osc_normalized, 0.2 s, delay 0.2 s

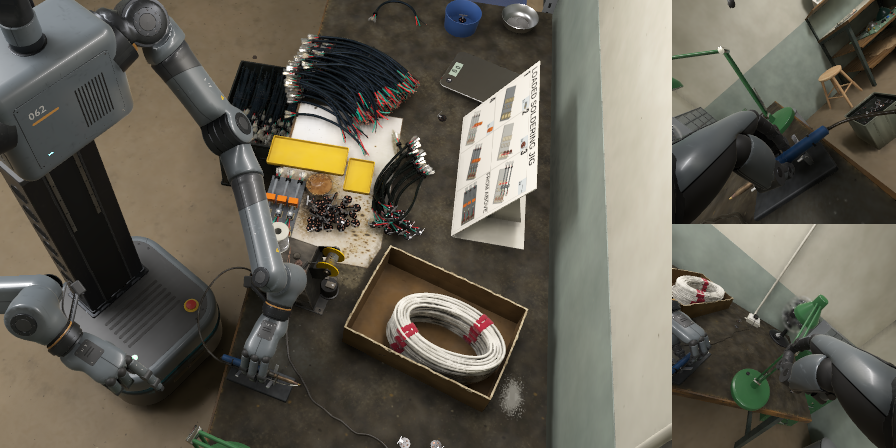R 528 -266 1045, 26 5 -96, 94 20 26, 0, tips 35 77 94, 30 110 120, 6 40 64, -13 37 60. L 609 -34 796, 11 -30 -95, -32 89 -32, 10, tips 17 -36 122, 25 -62 124, 6 -63 124, -14 -65 121. Base. Camera 1079 -409 2322, -32 44 -84, 76 64 4

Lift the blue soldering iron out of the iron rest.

[0.000, 0.000, 0.000, 0.000, 0.000, 0.000, 1.00, 0.000, 0.000, 0.000, 0.000, 0.000, 0.000, 0.000, 0.000, 0.000, 0.000, 0.000, 0.000, 0.000, 0.000, 0.027, 0.000, 0.000, 0.000, 1.00, 0.000, 0.000, 0.000, 0.000, 0.000, 0.000, 0.000, 0.000, 0.000, 0.000, 0.000, 0.000, 0.000, 0.000, 0.000]
